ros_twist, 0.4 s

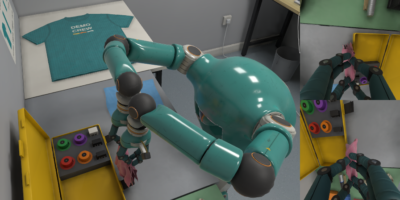R 513 -11 970, 16 2 -99, -98 16 -16, 0, tips 0 -8 146, 12 5 146, -12 4 147. L 520 66 968, 16 -5 -99, 98 -13 16, 0, tips 0 7 145, 12 -5 146, -12 -4 146. Base. Camera 696 507 1689, -35 -63 -70, -88 48 0

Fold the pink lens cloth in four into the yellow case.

right_twist: {linear: {x: 0.000, y: 0.000, z: 0.000}, angular: {x: 0.00, y: 0.00, z: 0.00}}
right_gripper: {position: 0.000}
right_thumb: {thumb_x: 0.000, thumb_y: 0.000, thumb_z: 0.000}
right_index: {index_x: 0.000, index_y: 0.000, index_z: 0.000}
right_middle: {middle_x: 0.000, middle_y: 0.000, middle_z: 0.000}
left_twist: {linear: {x: 0.000, y: 0.000, z: 0.000}, angular: {x: 0.00, y: 0.00, z: 0.00}}
left_gripper: {position: 0.000}
left_thumb: {thumb_x: 0.000, thumb_y: 0.000, thumb_z: 0.000}
left_index: {index_x: 0.000, index_y: 0.000, index_z: 0.000}
left_middle: {middle_x: 0.000, middle_y: 0.000, middle_z: 0.000}
cmd_vel: {linear: {x: 0.000, y: 0.000}, angular: {z: 0.000}}
